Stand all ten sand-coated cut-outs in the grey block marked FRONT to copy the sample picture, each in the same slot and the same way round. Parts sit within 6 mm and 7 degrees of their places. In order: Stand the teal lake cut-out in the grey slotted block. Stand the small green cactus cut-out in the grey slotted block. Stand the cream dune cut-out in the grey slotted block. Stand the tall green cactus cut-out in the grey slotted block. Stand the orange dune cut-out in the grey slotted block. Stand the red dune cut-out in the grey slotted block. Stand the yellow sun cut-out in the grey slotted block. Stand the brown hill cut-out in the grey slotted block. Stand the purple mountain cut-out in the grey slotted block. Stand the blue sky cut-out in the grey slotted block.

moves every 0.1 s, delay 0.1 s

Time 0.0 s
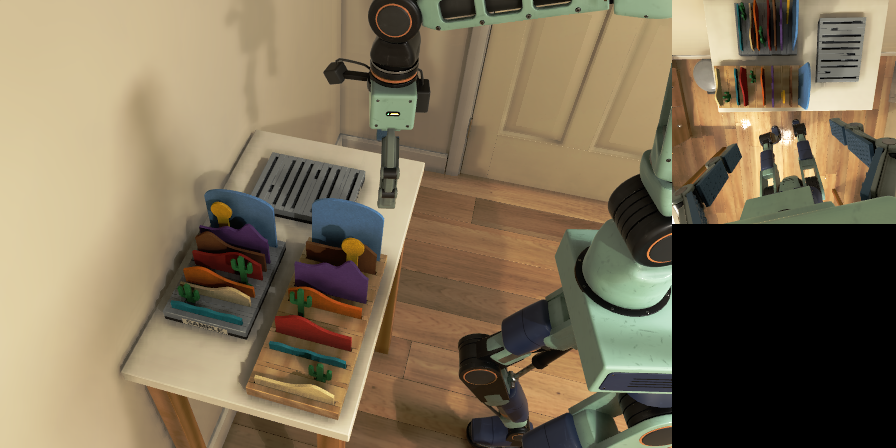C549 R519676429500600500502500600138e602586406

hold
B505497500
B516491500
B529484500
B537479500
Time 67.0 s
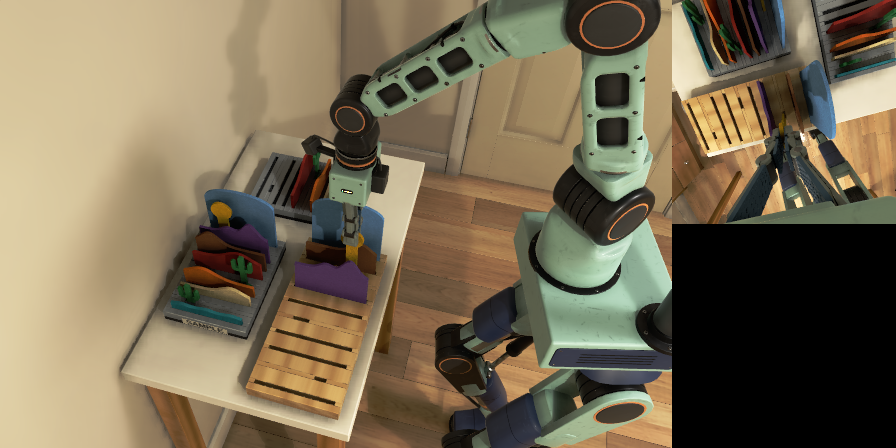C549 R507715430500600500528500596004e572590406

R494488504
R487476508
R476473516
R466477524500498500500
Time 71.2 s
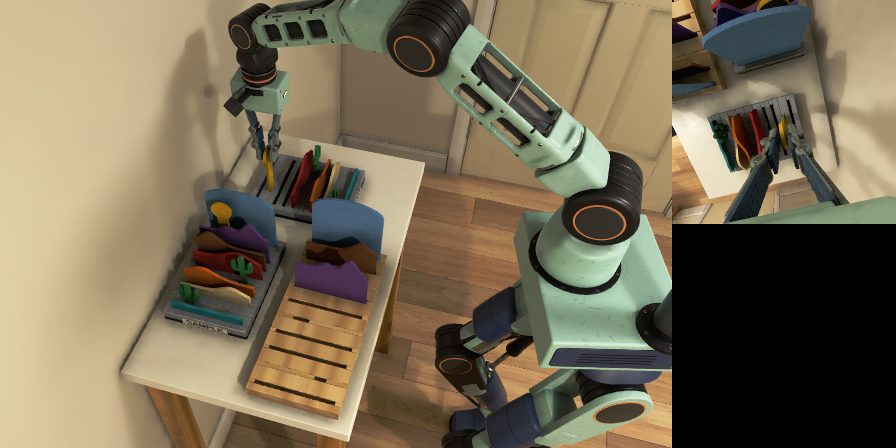C549 R465724492500600500404500527015e531623443

hold
hold
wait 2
R500486500
R501470499
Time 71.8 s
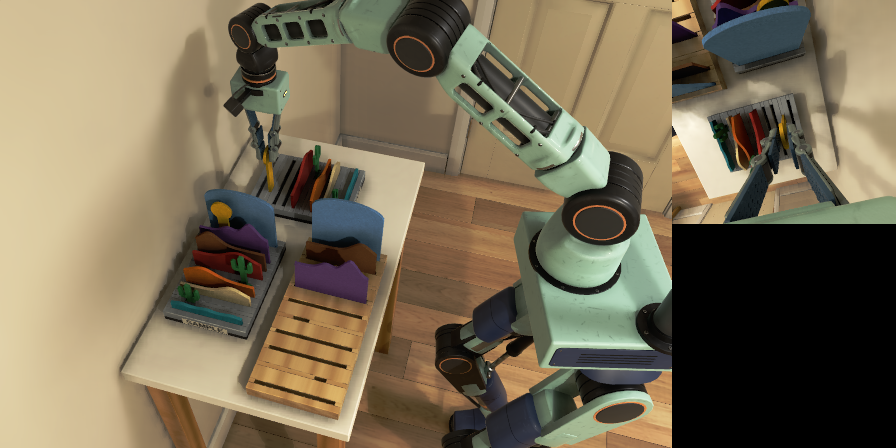C549 R465723492501600500404501527015e532623442

R504458497
R507454492
R517461480
R527474468499501500500e527465473
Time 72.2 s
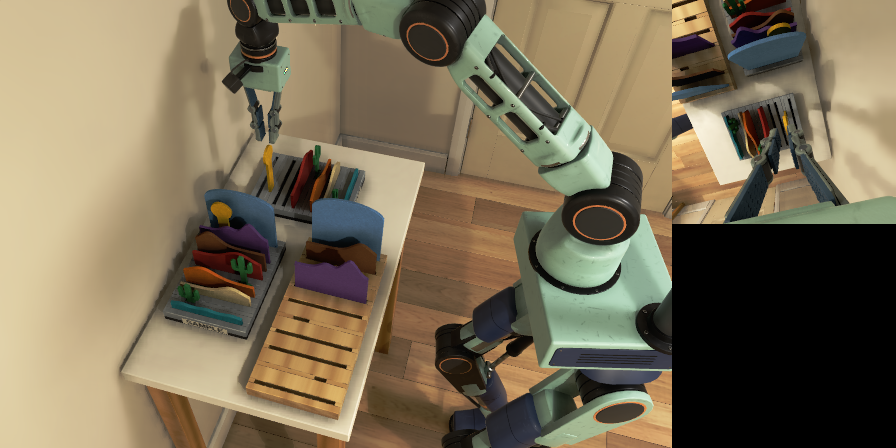C549 R467705489500600500404500527015e539613438

R533485461499508500500
R535493460500516499500
R536499460500525499500
R536503459499532499500
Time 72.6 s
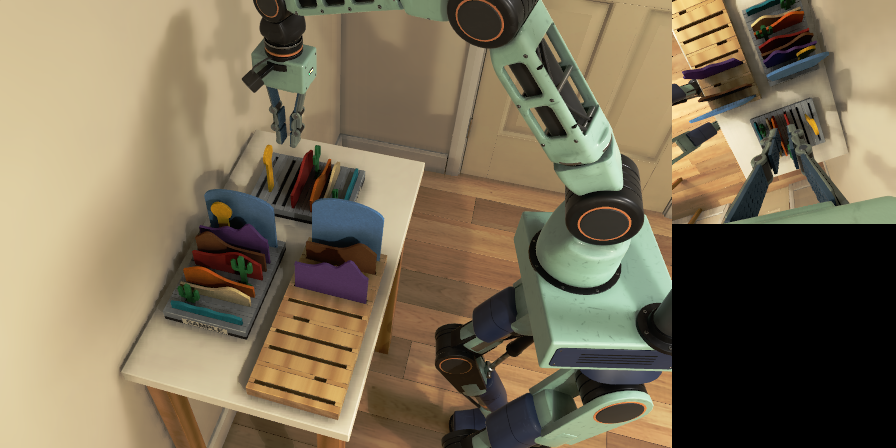C549 R481699473499600500409499542015e553598425

R536507460499538499500
R535510461499542499500
R534513461499544499500
R533516462499546499500
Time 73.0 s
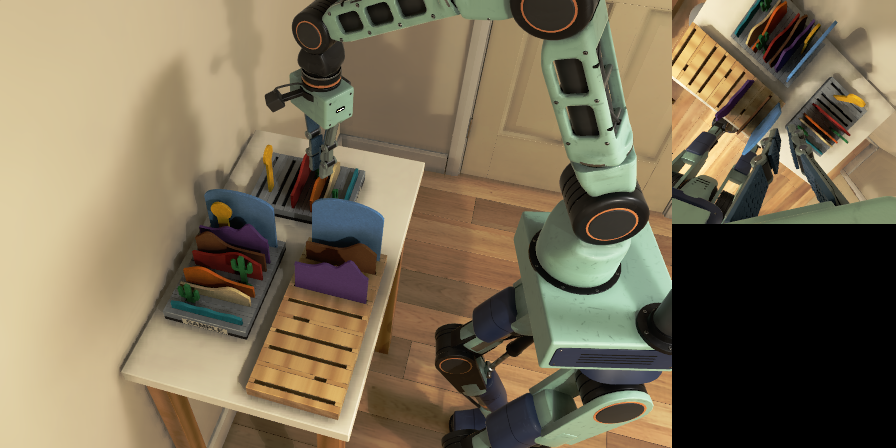C549 R497703455499600500448499586015e567591416

R532522464500547499500
R529527466500545499500
R522532474499535499500
R514534484499524499500
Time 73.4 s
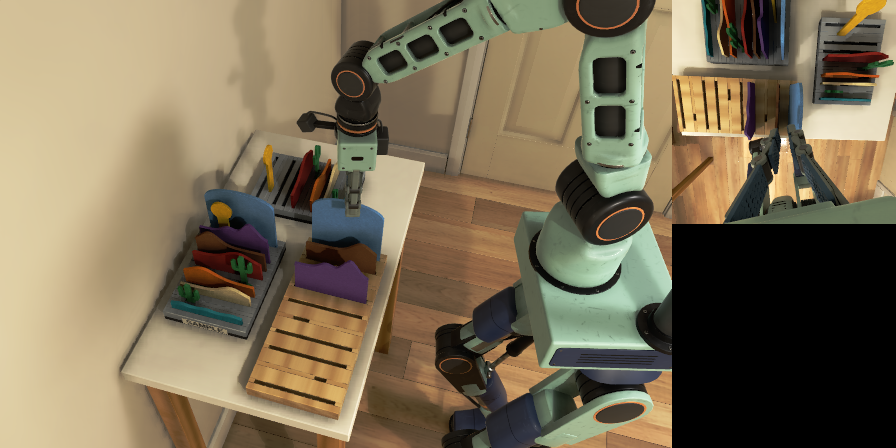C549 R510713440499600501512499599015e574588412

R507530493499512500500
R502522498
R501512500
hold
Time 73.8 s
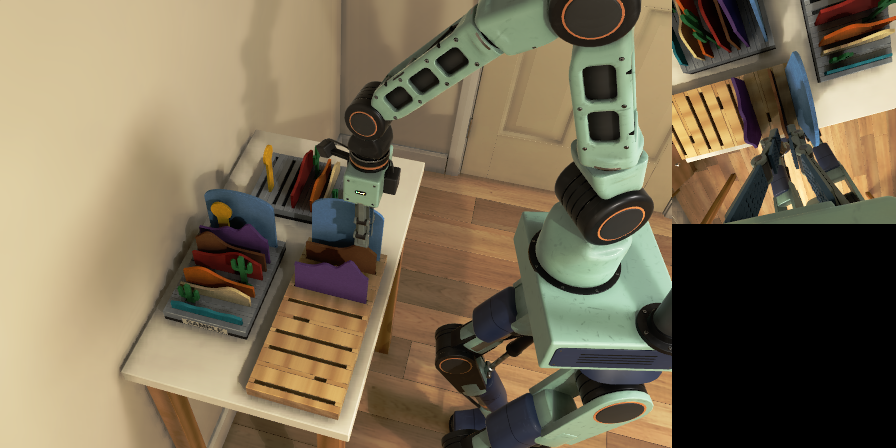C549 R513724437500600500527500596015e568591411

hold
hold
R500508500e492504495
R500516500e485506495
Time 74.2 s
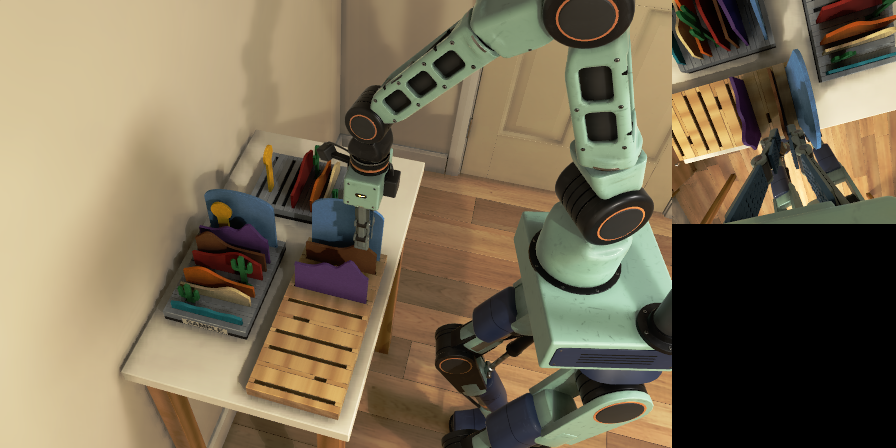C549 R513725437499600500527500596015e567591410

R500519500e484507498
R500517500e486507501
R500515500
R500511500
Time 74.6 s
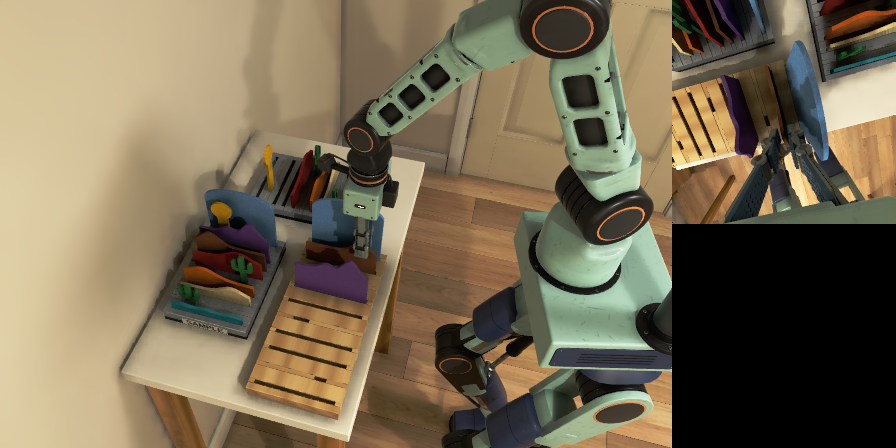C549 R513733437500600500527500596015e560594410

hold
hold
R500500500
hold
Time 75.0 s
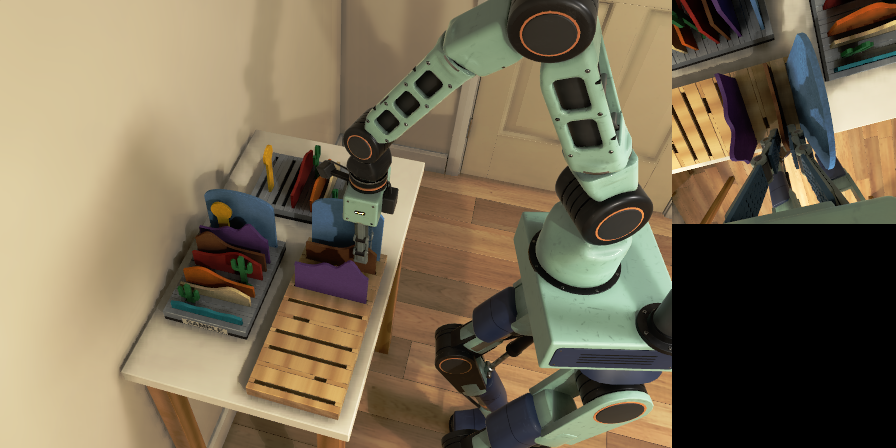C549 R513735437500600500527500596015e559594410

R500500500500500500485
hold
hold
hold
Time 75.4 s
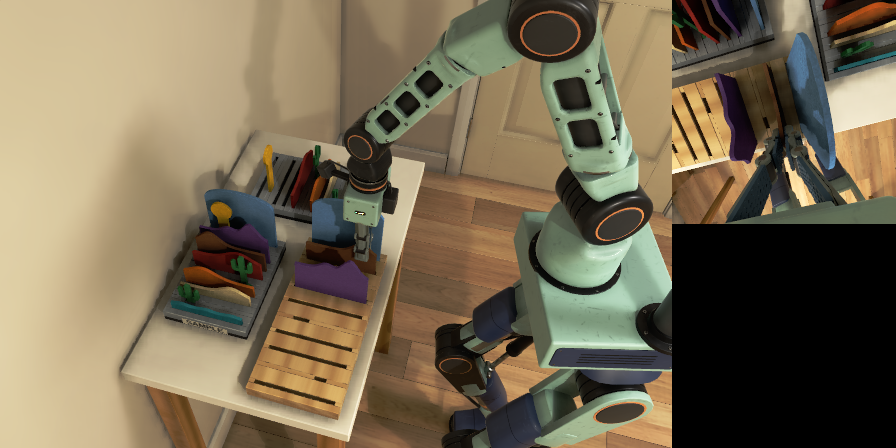C549 R513735437500600500527500596005e559594410

hold
hold
hold
R500497500
R500494500
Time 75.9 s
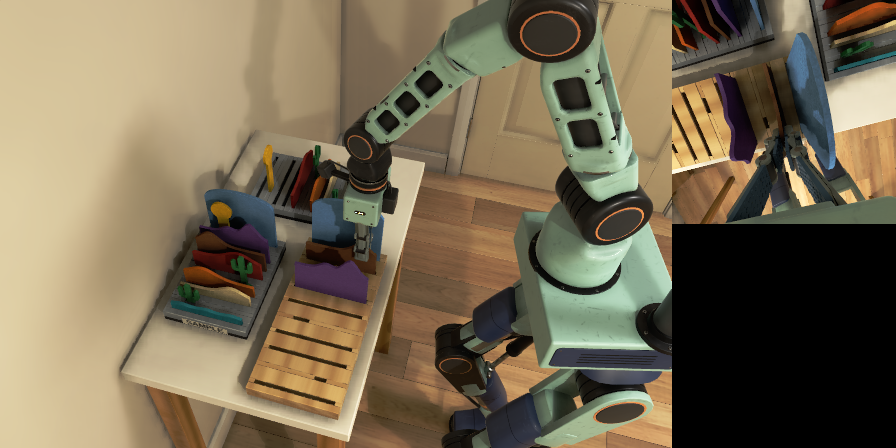C549 R513735437500600500527500596005e560594410

R500490500
R500487500
R500485500
R500485500
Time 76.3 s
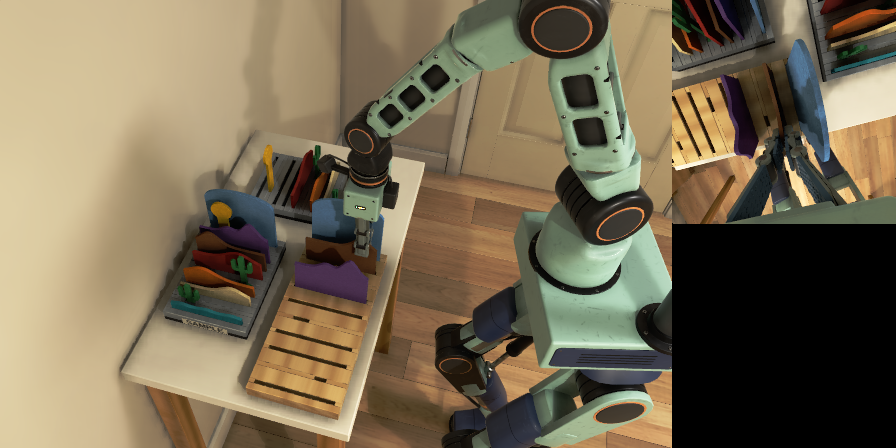C549 R513730437499600500527500596005e564592410

R500490500
hold
R500500500
hold
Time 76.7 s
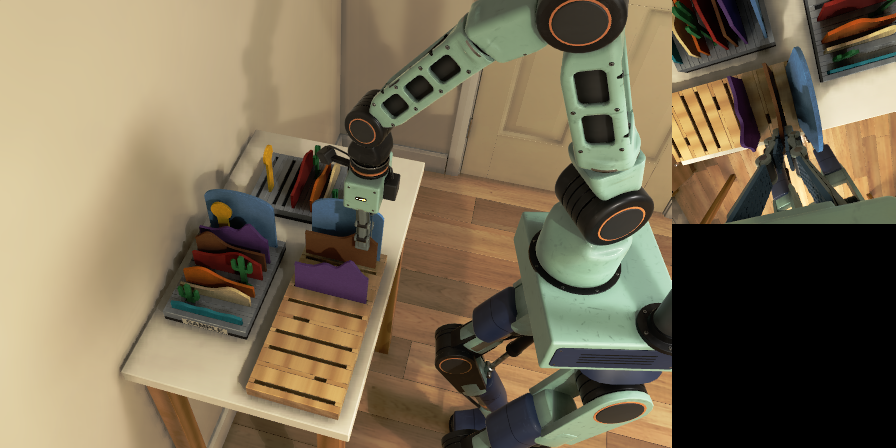C549 R513727437500600500527500596005e566591410

R498499500500502500500
R486495502500508500500
R472490505500515500500
R460488509500523499500
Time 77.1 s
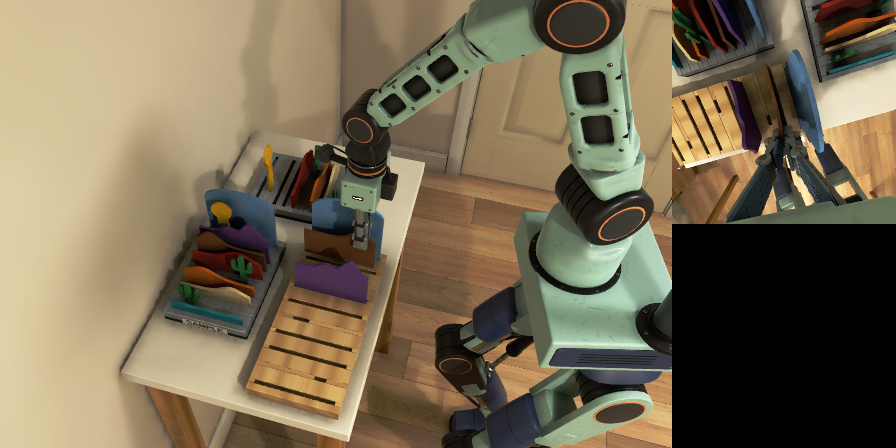C549 R509725438500600500535500594005e563593409

R453489515500530500500
R451491522500534501500
R452492529500537501500
R459493536500538501500
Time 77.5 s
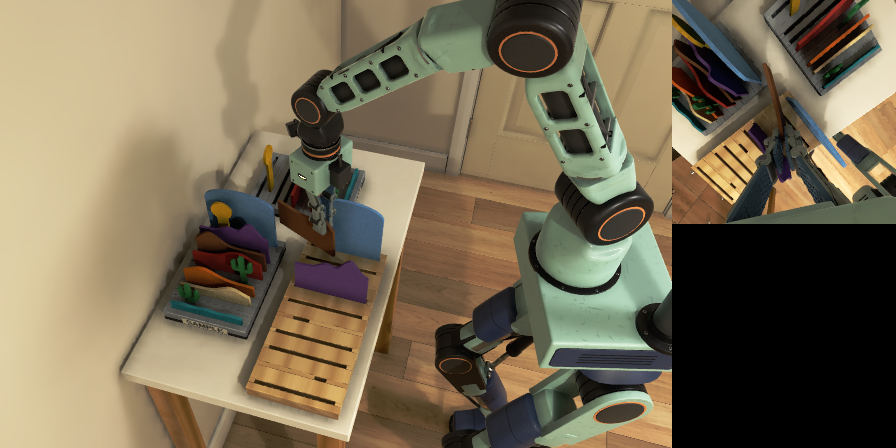C549 R489721446501600500573499568005e547602407

R467493542501538501500e467525506
R475494548501539501500e470525511
R482496551501537501500e475524517
R490498554501534502500e479522522
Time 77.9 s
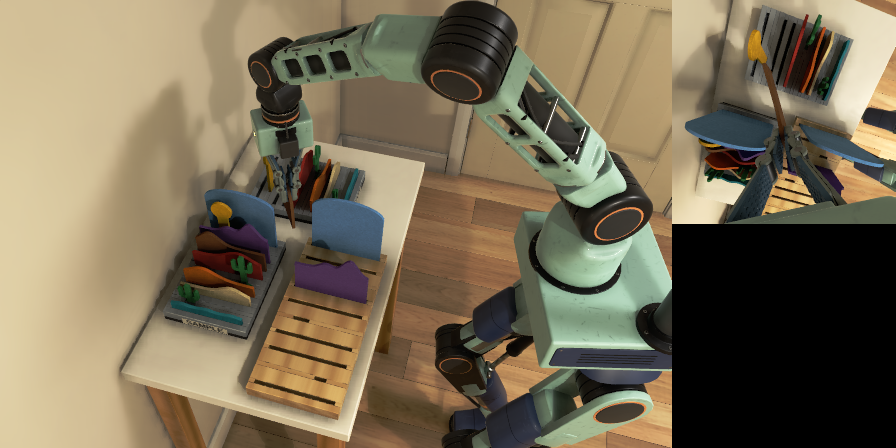C549 R475718464502600500599498517005e534613412

R496501553501531501500
R500513540501523501500
R501524525501513501500
R501526511501505501500
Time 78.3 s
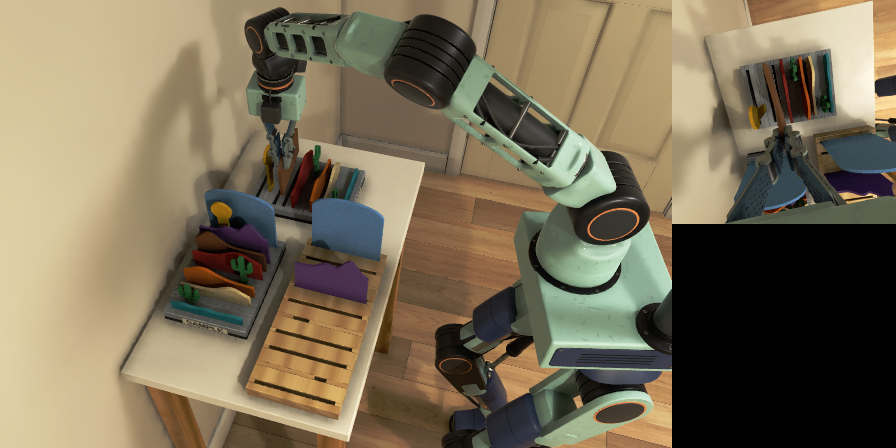C549 R474722484501600500597499476005e527622422

R501521503
R501512500500500500500
hold
R500500500
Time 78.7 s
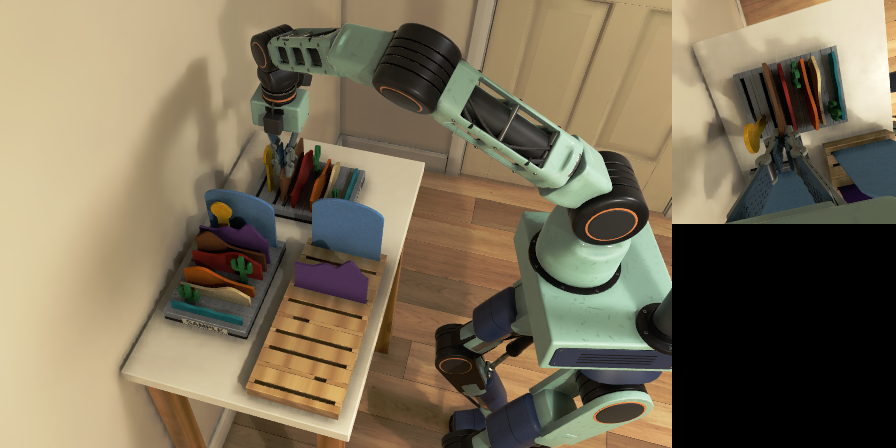C549 R474729486500600501596500474005e525624423

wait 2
R500502500
R500505500
R500507500
R500507501
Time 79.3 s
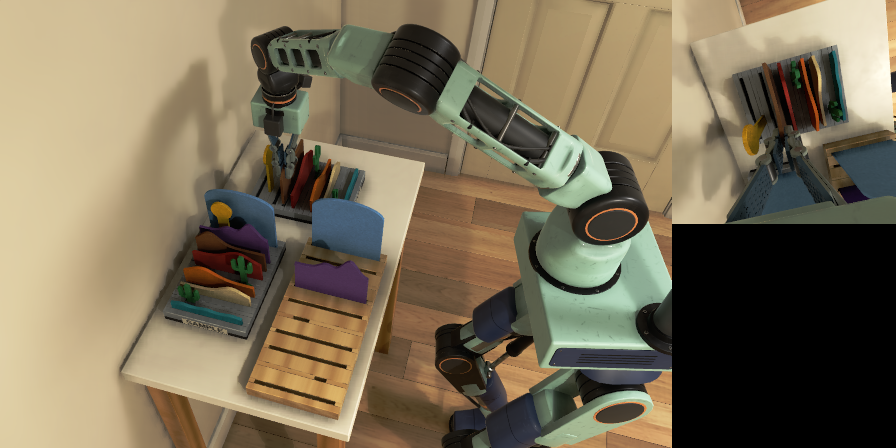C549 R474731486501600501597500474005e525625423

R500507501
R500508500
R500508499
R500506500
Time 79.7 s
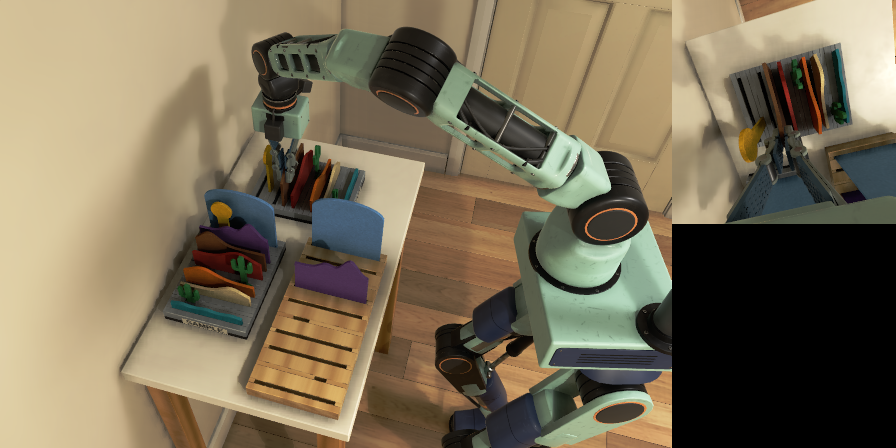C549 R474734486500600501597500474005e524626423

R500504500
hold
R500500500
hold
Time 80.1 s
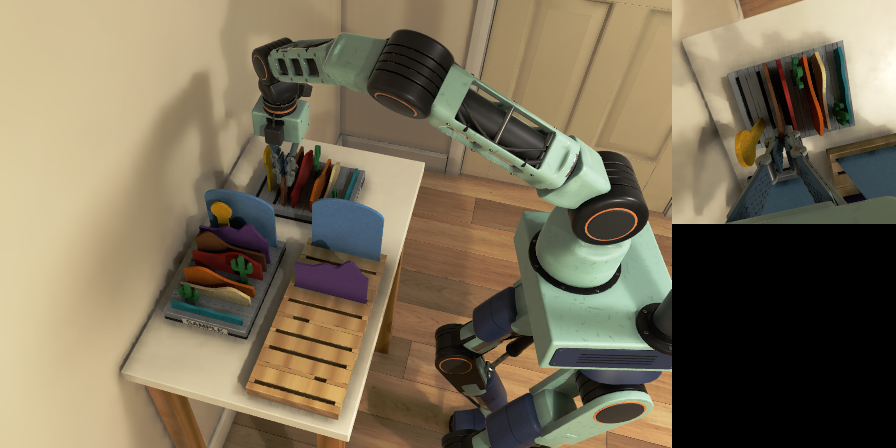C549 R474735486501600501597500474005e524627423

R500500500500500500514
R500500500500500500509
hold
hold
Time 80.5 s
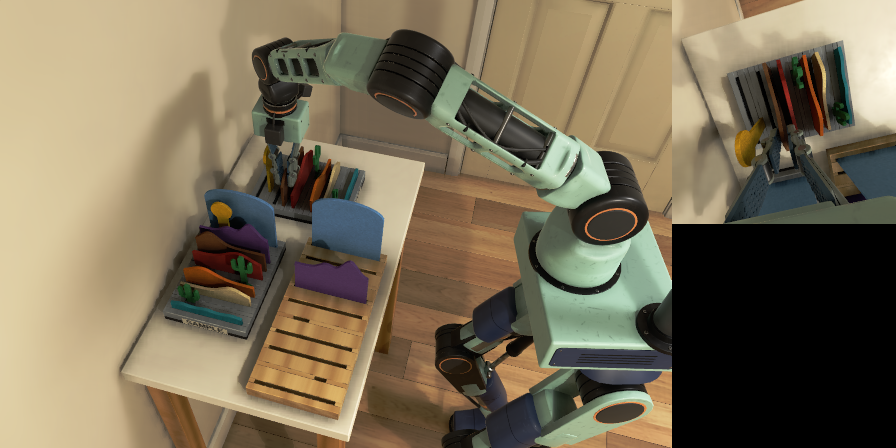C549 R474735486501600501597500474015e524627423

hold
hold
R500485500
R501470500
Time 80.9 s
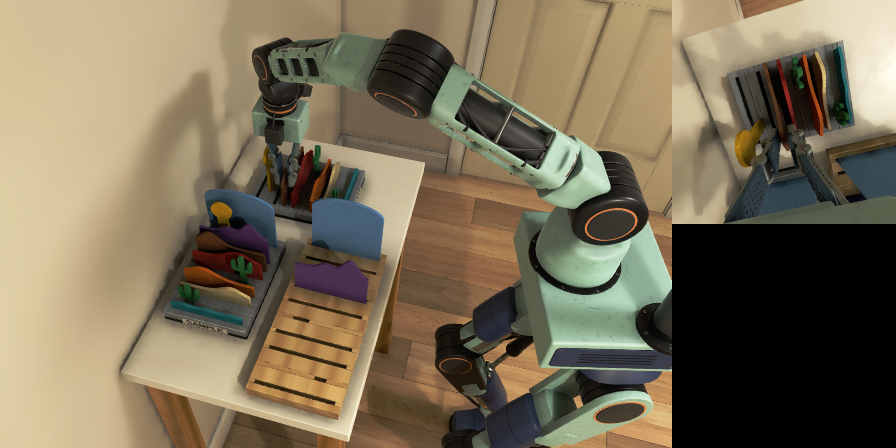C549 R474735486501600501597499474015e524626423

R502457498500499500500
R503453493500495499500e514480490
R509458479500486499500e520474483
R516469466500476500500e528468478
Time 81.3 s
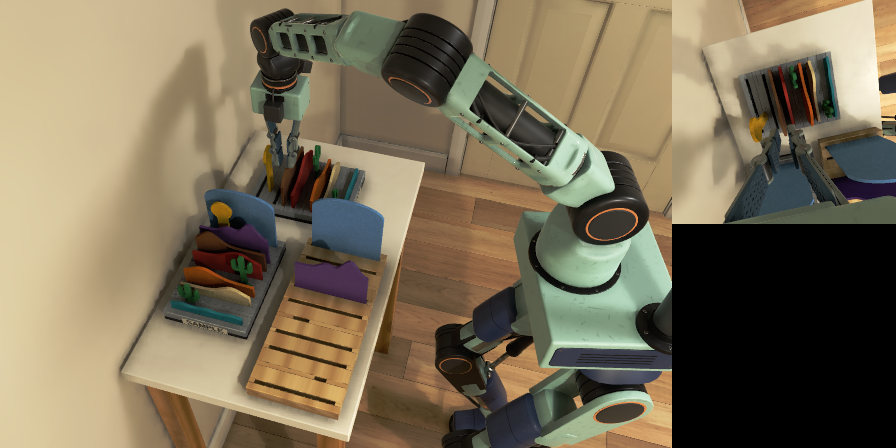C549 R475716484500600501598500479015e531616419

R521479456499469500500
R523488452499465499500
R523495450500464499500
R523499451500465499500
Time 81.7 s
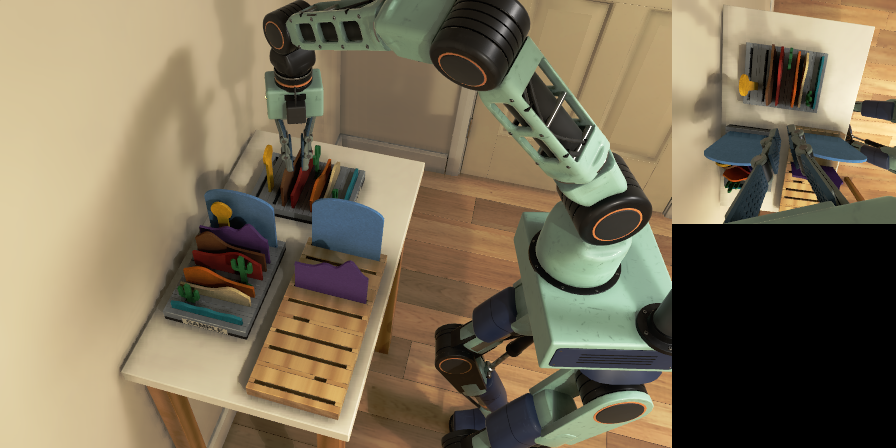C549 R484708465500600501597500526015e547602410

R523502451500464499500
R523505451500464499500
R523508451499465499500
R522510453499466499500
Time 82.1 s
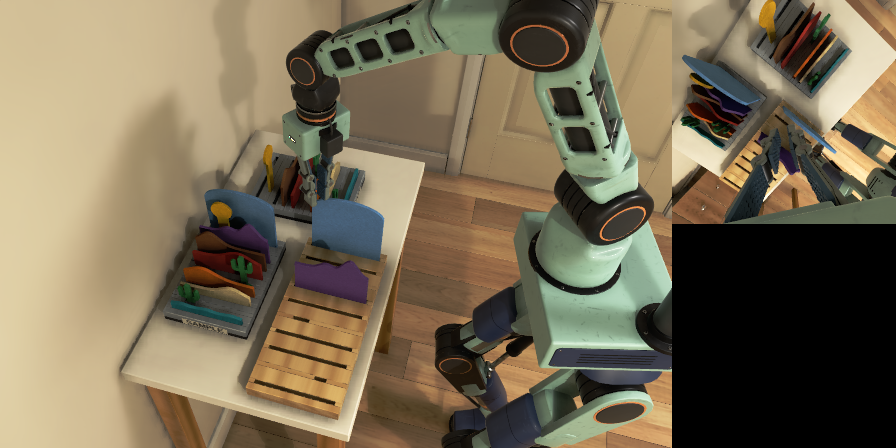C549 R494709443499600501570500572015e563593407

R520514457500469499500
R517516464500474500500
R511517476499483500500
R506515486499490499500
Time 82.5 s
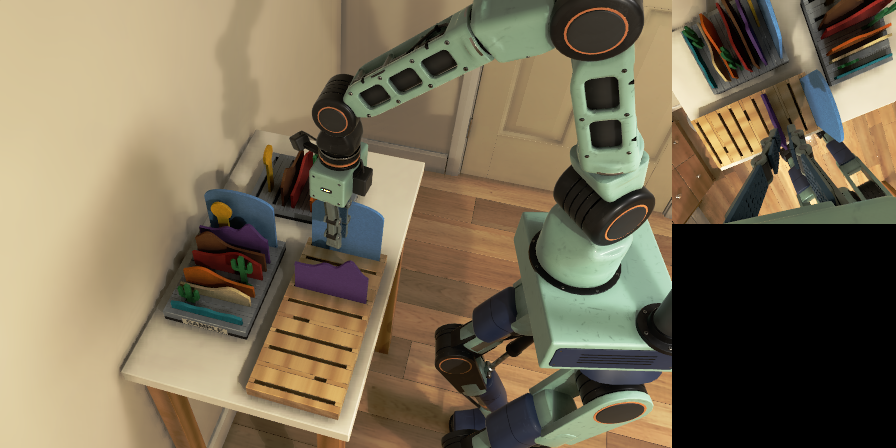C549 R502716426499600501533499594015e569591406

R503509494
R501503498
hold
hold
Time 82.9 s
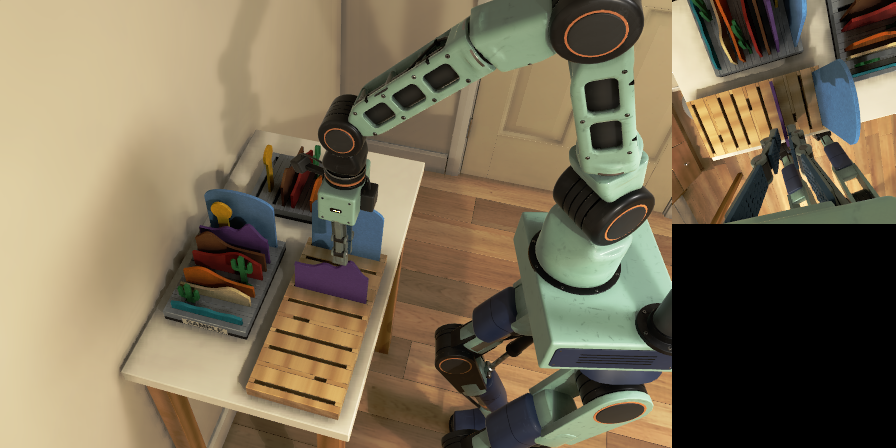C549 R503719424500600500528500596015e568591405

R499508500
R499516500
R499523498
R498524496
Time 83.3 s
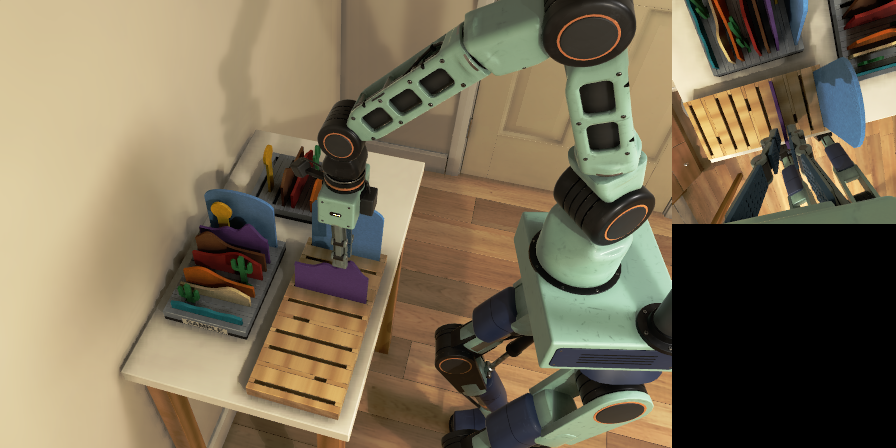C549 R503724424500600500528500596015e563593404

R499522495
R499516496
R499508498
hold
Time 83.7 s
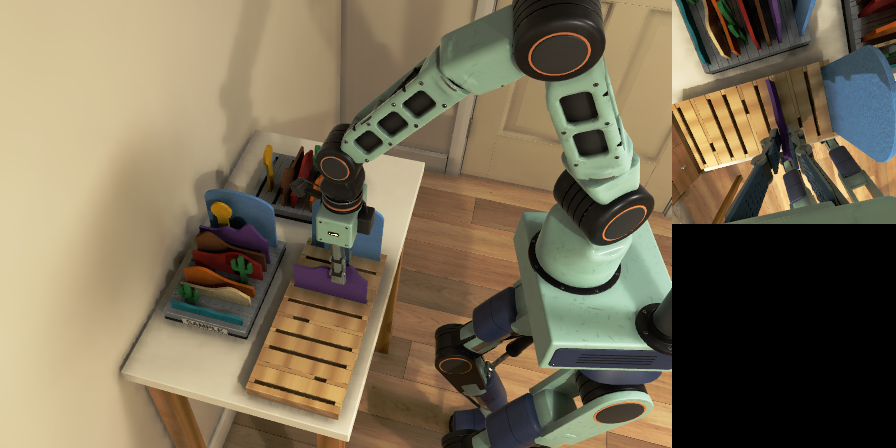C549 R502732422500600500528500596015e558596403

R500500500
hold
hold
hold
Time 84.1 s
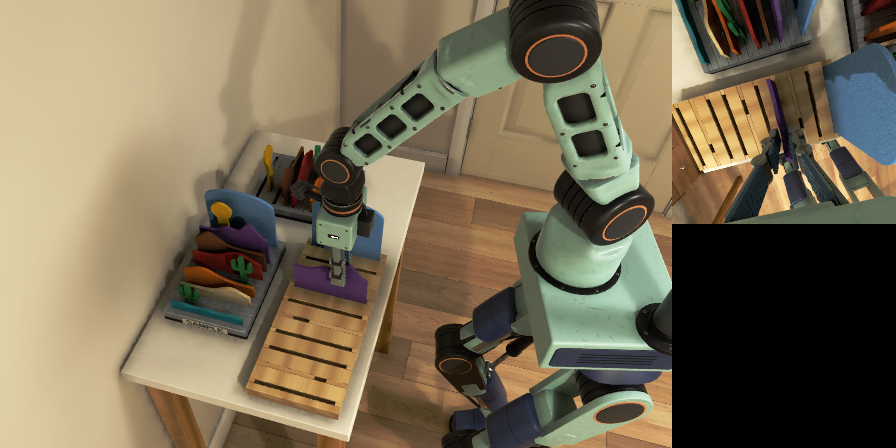C549 R502732422500600500528500596015e558596403

R500500500500500500485
hold
hold
hold
hold
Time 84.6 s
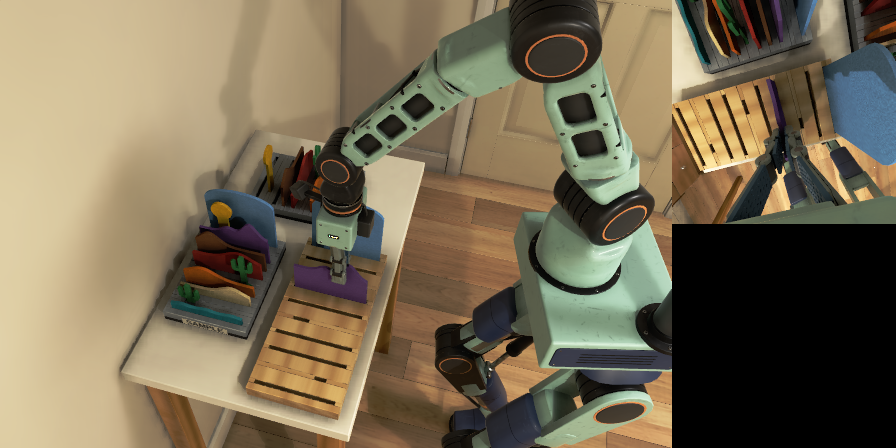C549 R502732422500600500528500596005e558596403

hold
R500498500
R500496500
R500492500e505497497
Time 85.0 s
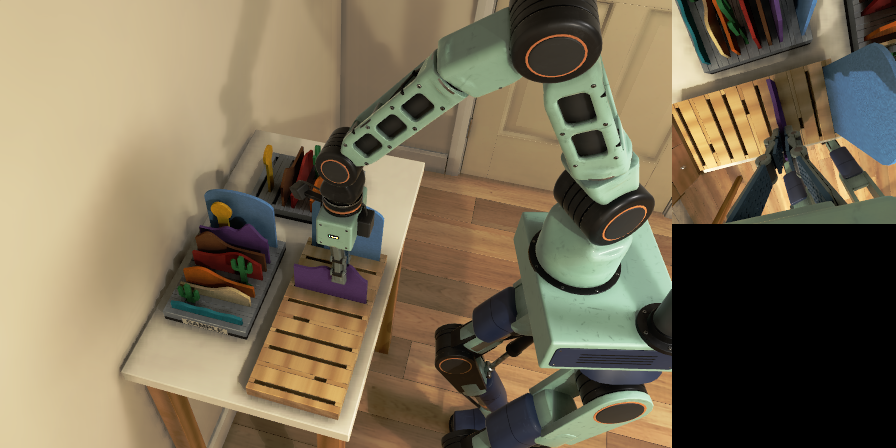C549 R502732422500600500528500596005e558596403

R500488500
R500486500
R500484500
R500487500
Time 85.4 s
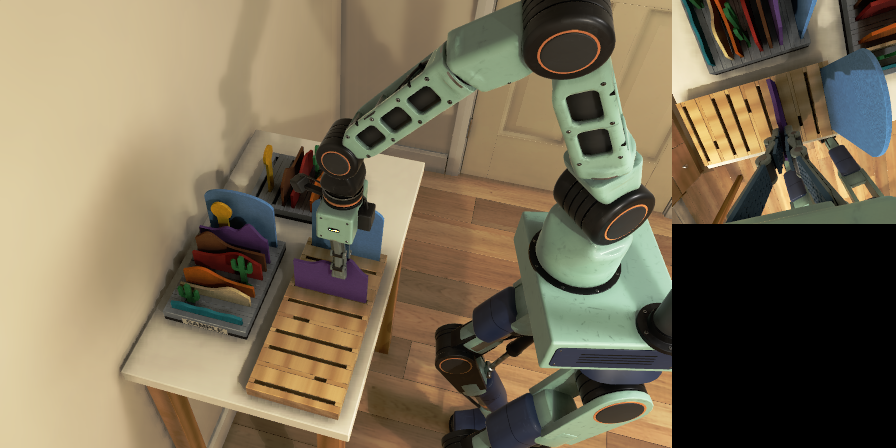C549 R502727422500600500528500596005e563593403

R500494500
R500499500
hold
hold
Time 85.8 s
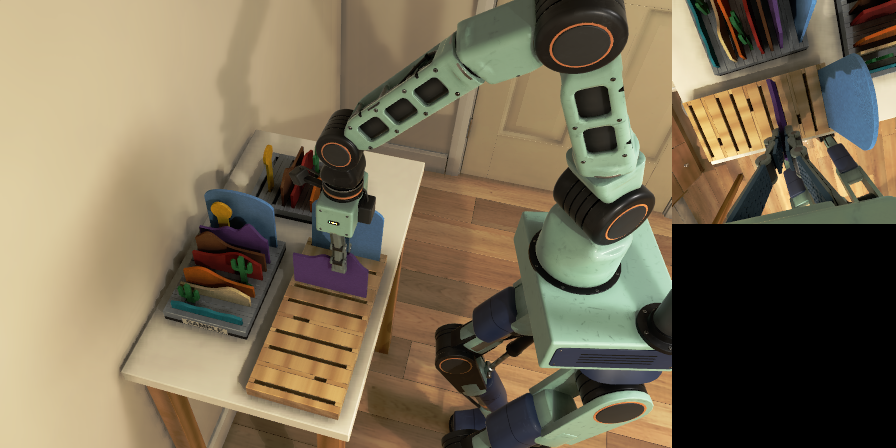C549 R502724422500600500528500596005e564593403

hold
R500484500
R500468501
R500455502
R498449505
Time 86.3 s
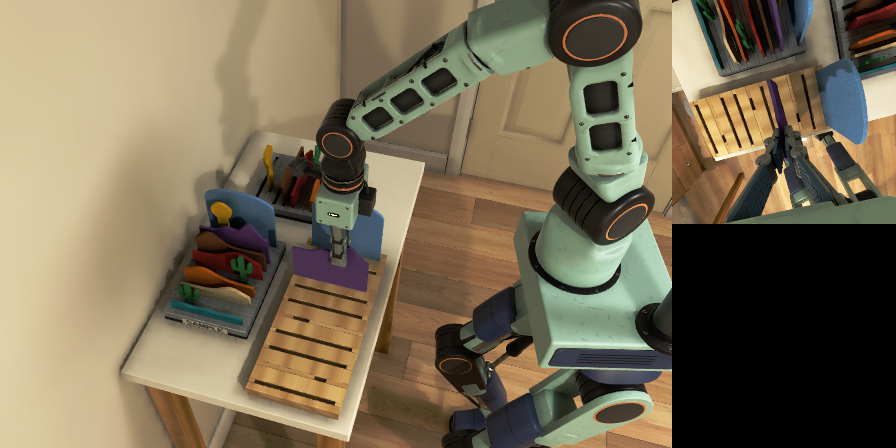C549 R502715422500600500528500596005e572589406

R494451515
R490458528
R485467540500498499500
R483477547500495500500
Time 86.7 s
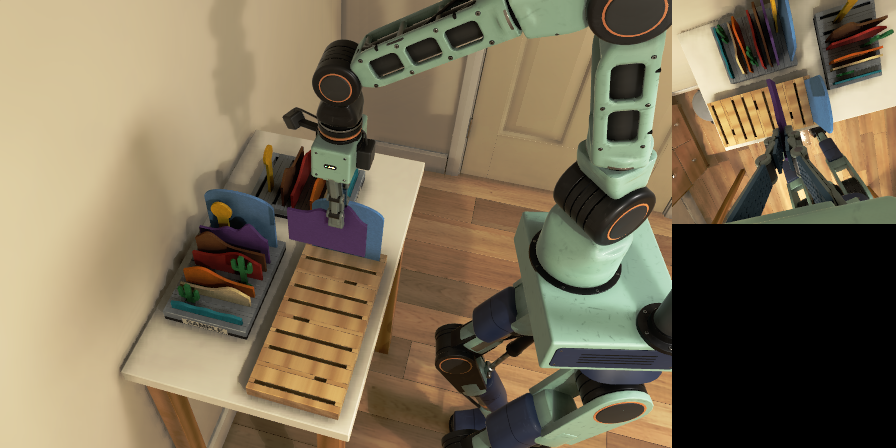C549 R499695431500600500527500596005e576588410

R481486550500489500500
R480492553501482500500
R480497554501475500500
R480501553501470501500
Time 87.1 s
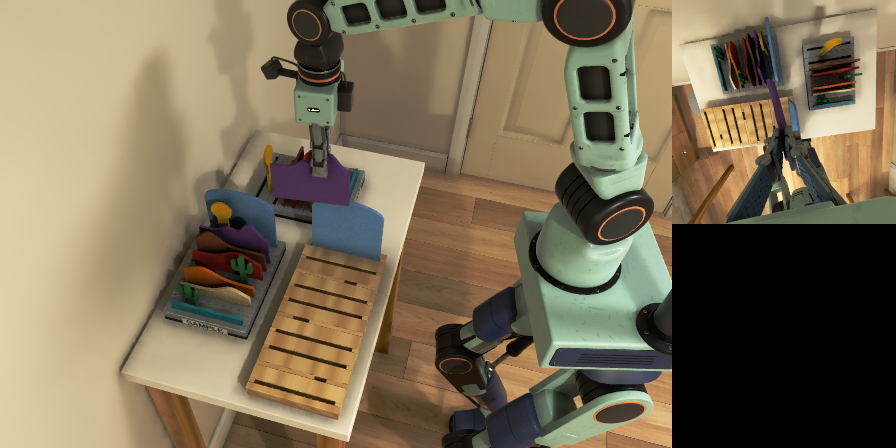C549 R491689453501600500507500600005e562593414

R481505551501466501500
R481509552501462501500
R481513551501461501500e471522528
R481517551501459501500e473524531
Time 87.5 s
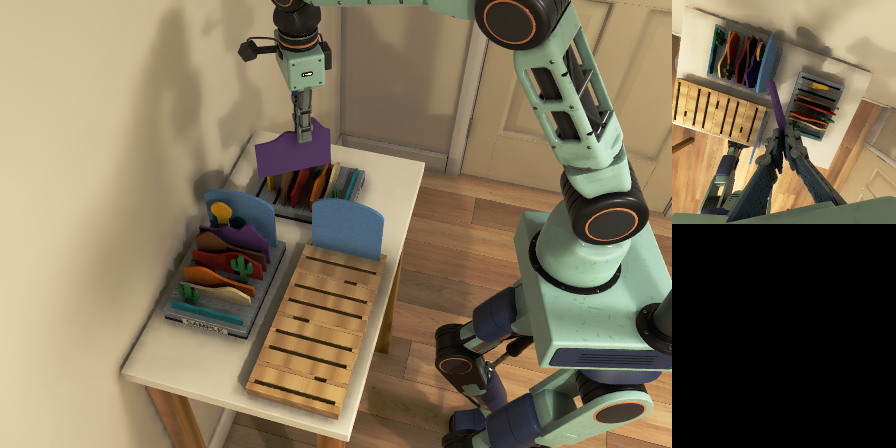C549 R483692475501600499456501590005e549601425

R482522548501458502500e476526535
R483527545501460502500e480527535
R485535538501464501500e482528533
R488542530501470501500e484527528
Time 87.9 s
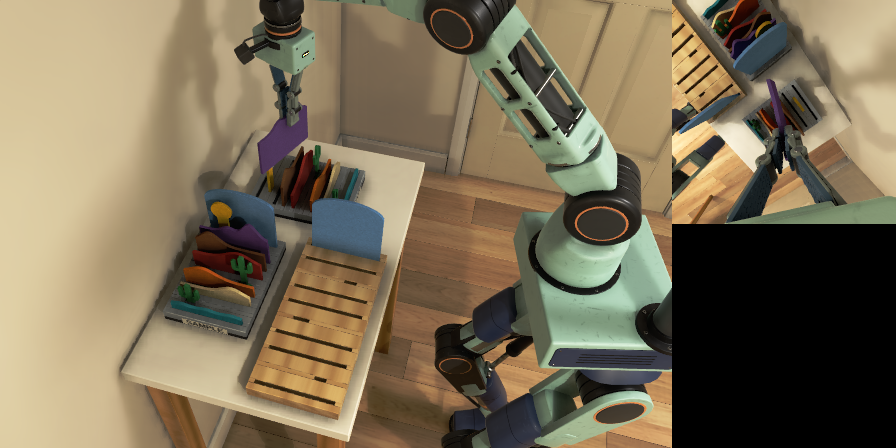C549 R476702496501600499413501549005e539614441

R492546518501481501500
R496544508501491501500
R499534500
R500525499
